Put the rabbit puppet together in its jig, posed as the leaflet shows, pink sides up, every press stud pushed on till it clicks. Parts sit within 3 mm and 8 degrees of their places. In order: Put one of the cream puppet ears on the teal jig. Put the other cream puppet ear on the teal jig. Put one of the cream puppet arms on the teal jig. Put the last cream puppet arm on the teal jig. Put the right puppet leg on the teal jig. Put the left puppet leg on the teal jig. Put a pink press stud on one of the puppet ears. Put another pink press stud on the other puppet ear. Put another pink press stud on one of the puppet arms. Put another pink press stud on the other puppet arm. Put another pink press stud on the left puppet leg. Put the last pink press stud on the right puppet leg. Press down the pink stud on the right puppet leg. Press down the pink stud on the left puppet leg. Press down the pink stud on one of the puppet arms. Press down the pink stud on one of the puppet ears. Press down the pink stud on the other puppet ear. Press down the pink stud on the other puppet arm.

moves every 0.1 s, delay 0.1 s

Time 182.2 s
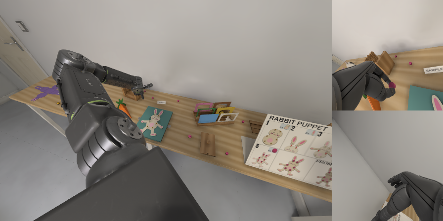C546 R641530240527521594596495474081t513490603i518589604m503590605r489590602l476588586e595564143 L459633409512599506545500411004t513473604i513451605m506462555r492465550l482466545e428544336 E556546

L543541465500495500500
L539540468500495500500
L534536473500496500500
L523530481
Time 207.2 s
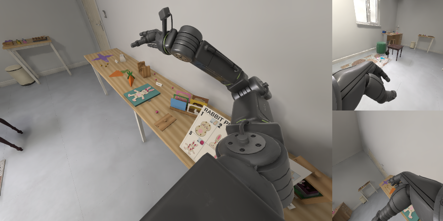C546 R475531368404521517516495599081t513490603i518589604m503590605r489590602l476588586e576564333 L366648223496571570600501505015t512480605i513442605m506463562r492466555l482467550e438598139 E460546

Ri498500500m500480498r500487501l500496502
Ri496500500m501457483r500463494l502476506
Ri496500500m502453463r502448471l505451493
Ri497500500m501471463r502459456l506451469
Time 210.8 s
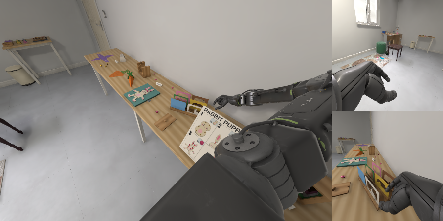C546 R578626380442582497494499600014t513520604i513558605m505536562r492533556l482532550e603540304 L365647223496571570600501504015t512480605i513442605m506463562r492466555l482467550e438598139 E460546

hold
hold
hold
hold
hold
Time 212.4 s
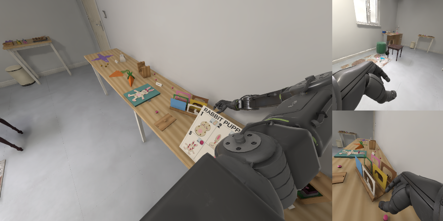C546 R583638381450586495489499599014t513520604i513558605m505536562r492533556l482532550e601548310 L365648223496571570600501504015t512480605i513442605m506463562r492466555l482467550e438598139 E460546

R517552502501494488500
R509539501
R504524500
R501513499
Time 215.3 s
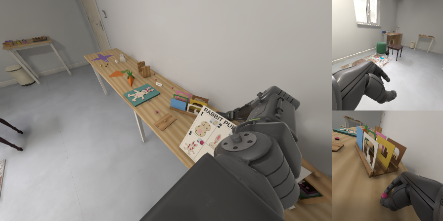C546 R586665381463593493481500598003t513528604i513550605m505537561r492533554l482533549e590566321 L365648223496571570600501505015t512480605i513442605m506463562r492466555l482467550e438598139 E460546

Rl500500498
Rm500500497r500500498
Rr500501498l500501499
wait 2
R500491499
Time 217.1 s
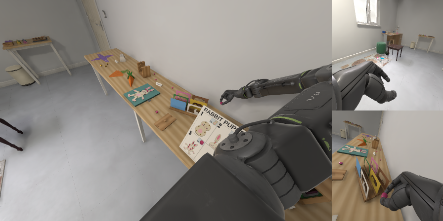C546 R586615381464593494482500598003t514528604i513551605m505537553r491536548l482535544e601531303 L365647223496571570600501505015t512480605i513442605m506463562r492466555l482467550e438598139 E460546

R499450499
R499465499
R499478499
R500489500t500508498i501492498r500500499
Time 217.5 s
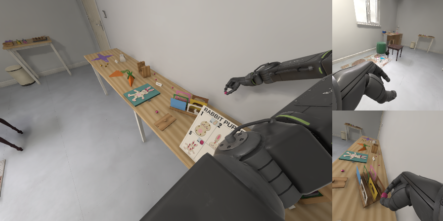C546 R586597381464593494482500598003t514528604i513551605m505537553r491536548l482535543e599520299 L365647223496571570600501505015t512480605i513442605m506463562r492466555l482467550e438598139 E460546

R500495500t500504499i500496499m500500501r501500500
Rm500500502r500499501l501500501
Rr500499502l501499502
Rm500500502
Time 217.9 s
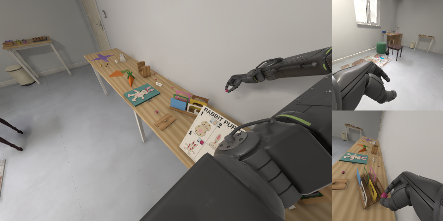C546 R586594381463593493481500598004t513528604i513551605m505537554r492535548l482535543e598518298 L365647223496571570600501505015t512480605i513442605m506463562r492466555l482467550e438597139 E460546

hold
B501501499
B505502497
B512504495
B518506492
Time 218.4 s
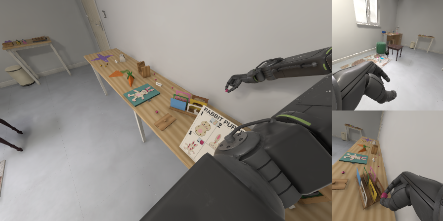C546 R586595381463593493481500598004t513528604i513551605m505537555r492535549l482534545e598518298 L365647223496571570600501505015t512480605i513442605m506463562r492466555l482467550e437598139 E460546

B524509489
B530511486
B536513483
B541515481
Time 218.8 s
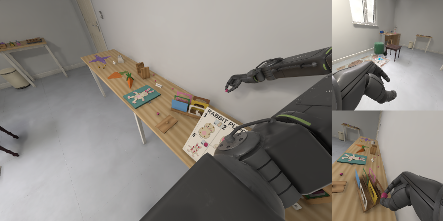C546 R586595381463593493481500598004t513528604i513551605m505537555r492535549l482534545e598518298 L365647223496571570600501505015t512480605i513442605m506463562r492466555l482467550e437598139 E460546

B546517478
B551518476
B555519474
B559521473
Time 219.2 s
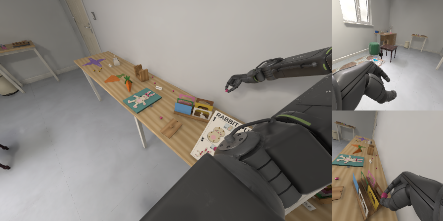C546 R586594381463593494481499598004t513528604i513551605m505537555r492535549l482534545e598518298 L365647224496571570600501505015t512480605i513442605m506463562r492466555l482467550e438598139 E460546

B562522471
B565522470
B567523469
B569524468
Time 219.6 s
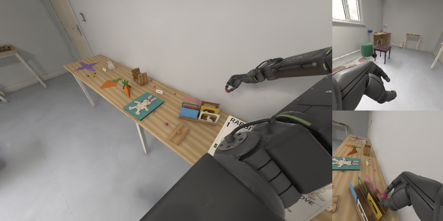C546 R586594381463593494481499598004t513528604i513551605m505537555r492535549l482534545e598518298 L365647224496571570600501505015t512480605i513442605m506463562r492466555l482467550e438598139 E460546

B570525467
B571525466
B571524466
B571524467
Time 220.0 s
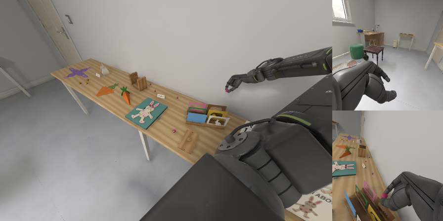C546 R586594381463593493481500598004t513528604i513551605m505537555r492535549l482534545e596518299 L365647223496571570600501505015t512480605i513442605m506463562r492466555l482467550e433597142 E460546

B570524468
B568524468
B566523469
B563522470
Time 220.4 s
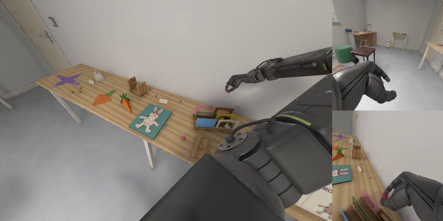C546 R586594381463593493481500598004t513528604i513551605m505537555r492535549l482534545e599518298 L366647223496571570600501504015t512480605i513442605m506463562r492466555l482467550e438597139 E460546

B560521472
B556520474
B552518476
B548517478
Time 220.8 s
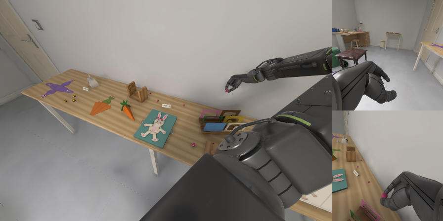C546 R586594381464593493481500598004t513528604i513551605m505537555r492535549l482534545e599518298 L366647223496571570600501504015t512480605i513442605m506463562r492466555l482467550e438597139 E460546

B543515480
B538514482
B532512485
B526510487
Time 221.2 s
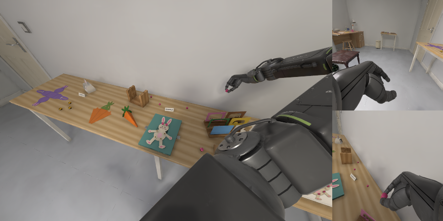C546 R586594381464593493481500598004t513528604i513551605m505537555r492535549l482534545e599518298 L366647223496571570600501504015t512480605i513442605m506463562r492466555l482467550e439597139 E460546

B520507490
B514505493
B508503497
Ri501494498
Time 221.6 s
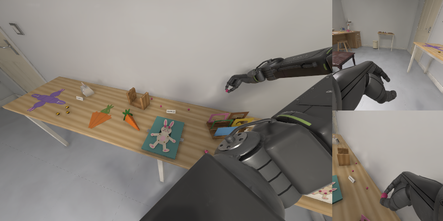C546 R586594381464593493481500598004t513528604i513551605m505537555r492535549l482534545e599518297 L366647223496571570600501504015t512480605i513442605m506463562r492466555l482467550e439597139 E460546

hold
hold
hold
hold
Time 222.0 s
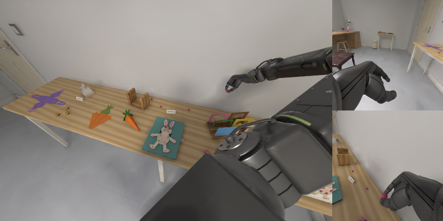C546 R586594381463593493481500598004t513527604i513551605m505537555r492535549l482534545e598518298 L365647223496571570600501505015t512480605i513442605m506463562r492466555l482467550e438597139 E460546

hold
R499501499 L500502500
R500507499e500508500 L500508499e500508500
R500517499e500517500 L500517499e500517500
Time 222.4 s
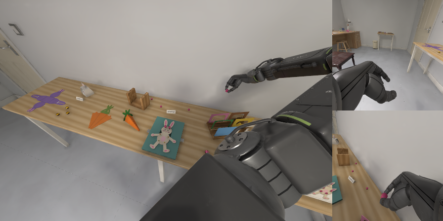C546 R586595381463593493481500598004t513527604i513551605m505537555r492535549l482534545e599518298 L366647223496571570600501504015t512480605i513442605m506463562r492466555l482467550e438598139 E460546

R500526500e500526501 L500526499e500525500
R500531500e501530501 L499532500e500530501
R500532500e501531501 L499533500e500531502
R499529499e500529500 L500529500e500529501
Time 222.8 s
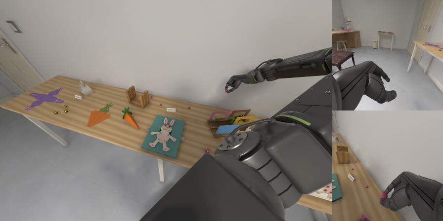C546 R586595381463593493481500598004t513527604i513551605m505537555r492535549l482534545e599519298 L365648223496571570600501505015t512480605i513442605m506463562r492466555l482467550e438598139 E460546

R499521499e499524499 L500521500e500524498
hold
hold
hold
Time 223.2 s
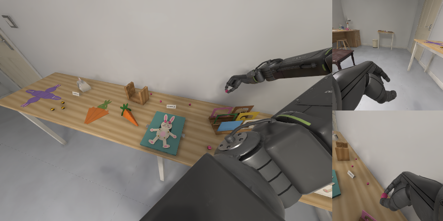C546 R586595381463593493481500598004t513527604i513551605m505537555r492535549l482534545e598519298 L365647223496571570600501504015t512480605i513442605m506463562r492466555l482467550e438598139 E460546

L500501499
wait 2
R492503497
R482507494500499500500
R466514489500498500500
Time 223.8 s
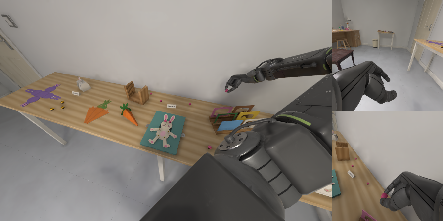C546 R585595381463593493481500598004t513527604i513551605m505537555r492535549l482534545e598518298 L365647223496571570600501504015t512480605i513442605m506463562r492466555l482467550e438598139 E460546

R453520485500497500500
R440526481500496500500
R433528479500496500500t501506499
R429530478500496500500t501507498i501493498
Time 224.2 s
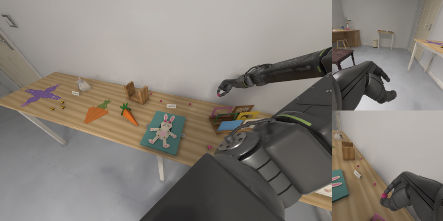C546 R572601377464593492479500598004t513527604i513551605m505537555r492535549l482534545e598518298 L365647223496571570600501505015t512480605i513442605m506463562r492466555l482467550e438598139 E460546

R428530477500496500500t501509498i501492498m500500499r500500499l500501499
R428531477500495501500t501510497i501491497m500500498r500501499
R428531477500495501500t501511497i502489497r500501498
R428531477500495501500t501511496i502488496l500500499
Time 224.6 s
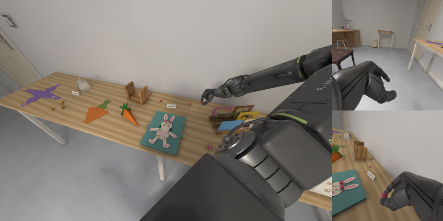C546 R549611370465593491474500597004t514528604i513551605m505537555r492535549l482535544e596520304 L366647223496571570600501505015t512480605i513442605m506463562r492466555l482467550e438598139 E460546

R428531477500496500500
R428531477500496500500m500501499e480530540
R430530478500496500500e480537539
R440526481500496501500e484540532
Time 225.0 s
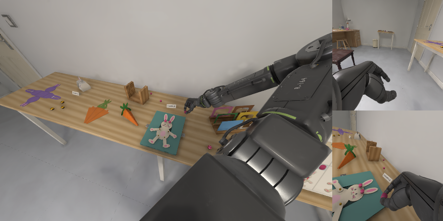C546 R526621363465593489469500595003t514528604i513550605m505538553r492536547l482535543e591527316 L366647223496571570600501505015t512480605i513442605m506463562r492466555l482467550e438598139 E460546

R452521484500497501500e490541523
R460518487500498501500e497543515
R465516489500498501500e495540513
R466516490e483529518
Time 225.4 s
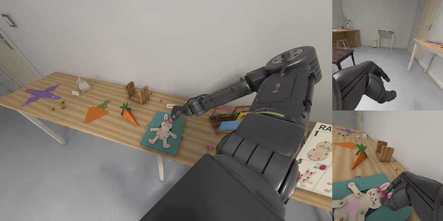C546 R508629357466593487465500594004t514528604i513550605m505538553r492536547l482535543e586540325 L366647223496571570600501505015t512480605i513442605m506463562r492466555l482467550e438598139 E460546

R464518490500498500500e467512526
R462520489500497501500e453501531
R468522489e452500528
R478521492e460500521
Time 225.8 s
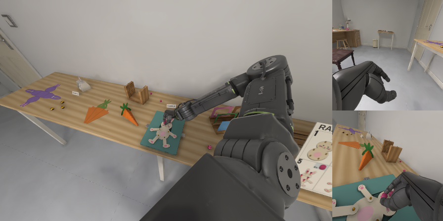C546 R497634354466593487464500593004t514528604i513550605m505538553r492536547l482535543e577546332 L366647223496571570600501505015t512480605i513442605m506463562r492466555l482467550e438597139 E460546

R489515495e472499513
R495509497t501509497i502490496e482497508
Rt501505499i501494498e490498504
Rt500505499i500496499m500499501r500500501l500500501
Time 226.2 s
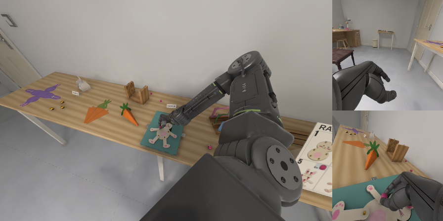C546 R491640352465593486462500593004t514528604i513550605m505538553r492536547l482535543e567545338 L366647223496571570600501505015t512480605i513442605m506463562r492466555l482467550e439597139 E460546

Rm500499502
Rr500499502l501500502
Rm500500502
hold
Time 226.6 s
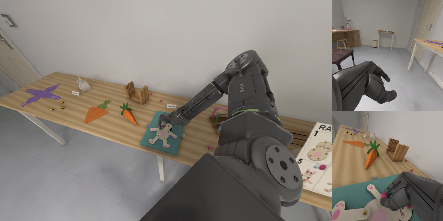C546 R491641351465593486462500593004t513528604i513551605m505537554r492535549l482535544e566545338 L366647223496571570600501505015t512480605i513442605m506463562r492466555l482467550e438597139 E460546

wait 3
R502500500
hold
hold
R501499499
hold
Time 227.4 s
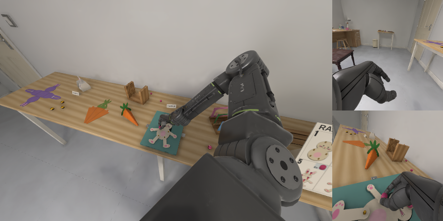C546 R491641352465593486462500593004t513528604i513551605m505537555r492535550l482535545e566545338 L366647223496571570600501505015t512480605i513442605m506463562r492466555l482467550e438597139 E460546

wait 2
R500500499
R500501498e494498502
R500502498e491496503
R500503499e488494504
R500504499e487495504
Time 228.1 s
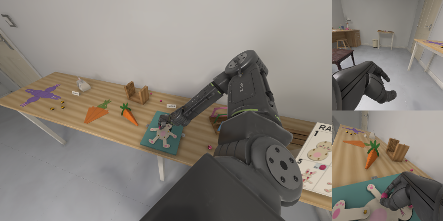C546 R491641351465593486462500593004t513528604i513551605m505537555r492535550l482535545e565545338 L366647223496571570600501505015t512480605i513442605m506463562r492466555l482467550e438597139 E460546

R500504499e486495504
R501504499e485494504
R501504500e484494504
R501504500e487496503
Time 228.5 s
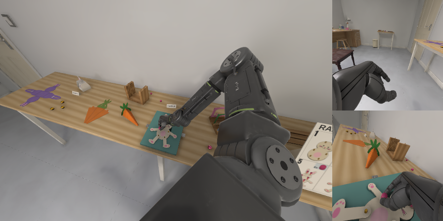C546 R491643351465593486462500593004t513528604i513551605m505537555r492535550l482535545e560543340 L366647223496571570600501505015t512480605i513442605m506463562r492466555l482467550e438597139 E460546

hold
hold
hold
Rt501504499i501494498l500499500
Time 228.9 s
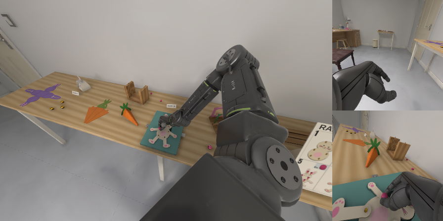C546 R491643351465593486462500592004t513528604i513551605m505537555r492535550l482535545e557542340 L366647223496571570600501505015t512480605i513442605m506463562r492466555l482467550e439597139 E460546

hold
R500499499
hold
hold
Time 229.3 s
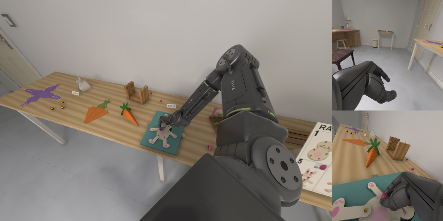C546 R491643351465593486462500593004t514527605i513551605m505537555r492535550l482534545e557542340 L366647223496571570600501505015t512480605i513442605m506463562r492466555l482467550e438597139 E460546

hold
Rt500503499i500497499
Rt501500500i500499500
Rt500499500i500501500
Rt500498500i500502500
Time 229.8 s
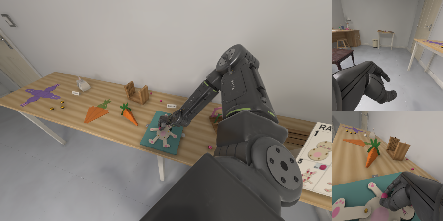C546 R491643351465593486462500593006t514526605i513551605m505537555r492535550l482534545e557542340 L366647223496571570600501505015t512480605i513442605m506463562r492466555l482467550e438597139 E460546

Rt500498500i500502500
Rt500497500i500503500
Rt500495500i500505500m500500502r500500502l500500501
Rt499496500l500499503
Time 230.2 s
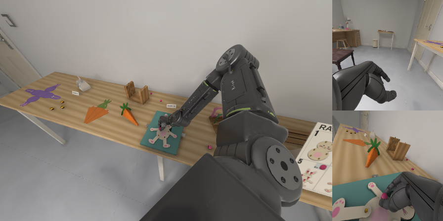C546 R491643351465593486462500593010t514523605i513554605m505537556r492535550l482534545e557542340 L366647223496571570600501505015t512480605i513442605m506463562r492466555l482467550e438597139 E460546

hold
Rm500500502r500500502l500499503
R501496500
R501489500m500500502r500500502e508494497
R501480499m500500502r500500502l501500501e514489494
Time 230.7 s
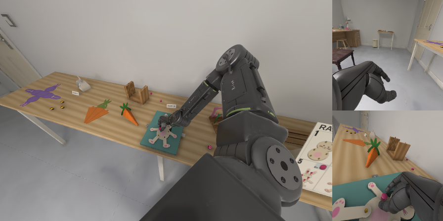C546 R491643351465593486462500593015t513520605i513558605m505537559r492535553l482532549e557542340 L366647223496571570600501505015t512480605i513442605m506463562r492466555l482467550e438597139 E460546

R500472499
R500470499m500500502
R500474499r500499501
R500482499e507488495
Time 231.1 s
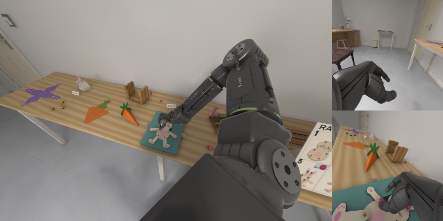C546 R491636351465593486462500593015t513520605i513558605m505537561r492535554l482532550e561537338 L366647223496571570600501505015t512480605i513442605m506463562r492466555l482467550e438597139 E460546

Rm500499501
hold
hold
hold
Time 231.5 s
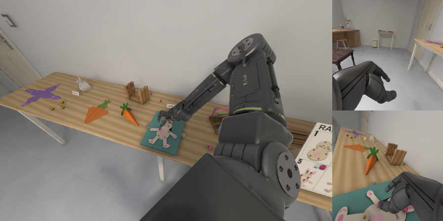C546 R491632351465593486462500593014t513520605i513558605m506536562r492534555l482532550e563534337 L366647223496571570600501504015t512480605i513442605m506463562r492466555l482467550e438597139 E460546

R501499500
R504497506501502500500
R511493520504507501500
R522486541507515502500
R537478562511523503500
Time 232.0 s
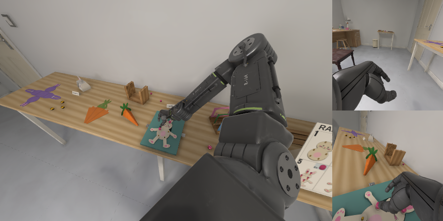C546 R492631352465593487463500593014t513520605i513558605m506536562r492534555l482532550e564534337 L366648223496571570600501505015t512480605i513442605m506463562r492466555l482467550e438598139 E460546

R554471578513532504500
R571468586513539506500
R585470585512545507500
R593477577510548509500e545525474
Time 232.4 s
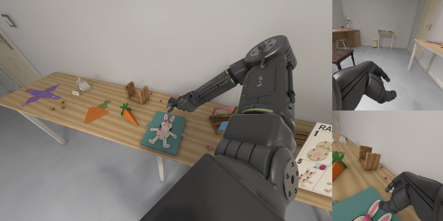C546 R506623377461591511494486599014t513520605i513558605m506536562r492534555l482532550e576535331 L366647223496571570600501504015t512480605i513442605m506463562r492466555l482467550e438597139 E460546

R593488563506548511500e540536476
R585502547502546512500e531545481
R569515533498542513500e522550486
R551524522496536512500
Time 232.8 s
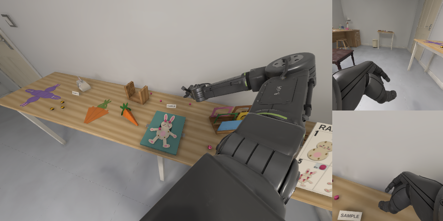C546 R535617400463585538545481587014t513520605i513558605m506536562r492534555l482532550e589543323 L366647223496571570600501504015t512480605i513442605m506463562r492466555l482467550e438597139 E460546

R532528514494529511500
R518528508493522509500e498541500
R508523504494516508500e495530502
R501514502496510505500
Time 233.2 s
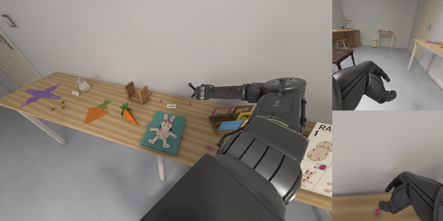C546 R549625407467583545575494566014t513520605i513558605m506536562r492534555l482532550e592559321 L366647223496571570600501504015t512480605i513442605m506463562r492466555l482467550e438597139 E460546

hold
hold
hold
hold
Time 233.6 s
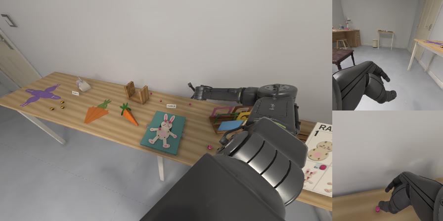C546 R549629408467583545580500560014t513520605i513558605m506536562r492534555l482532550e590563322 L366647223496571570600501504015t512480605i513442605m506463562r492466555l482467550e438597139 E460546

R500509499i500501500
R500520498
R500533498
R500538498
